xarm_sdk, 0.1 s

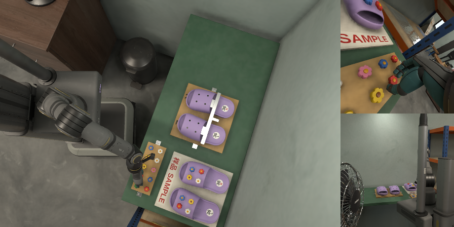R 373 -301 26, 0 0 -100, 0 -100 0, 29, tips 13 18 104, 17 61 105, 4 59 105. Base. Camera 510 -187 1236, 0 15 -99, 100 0 0
arm.set_servo_cartesian([373.2, -301.2, 26.1, 180.0, -0.1, -0.1])
arm.set_gripper_position(307)
arm.move_thumb(13.0, 18.3, 104.1)
arm.move_index(17.4, 60.7, 105.3)
arm.move_middle(3.6, 59.4, 105.2)
base.move(0.0, 0.0, 0.0)

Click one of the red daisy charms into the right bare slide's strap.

arm.set_servo_cartesian([372.9, -301.1, 24.9, 180.0, -0.2, -0.1])
arm.set_gripper_position(234)
arm.move_thumb(13.0, 20.8, 104.1)
arm.move_index(17.4, 55.6, 105.3)
arm.move_middle(3.6, 54.4, 105.2)
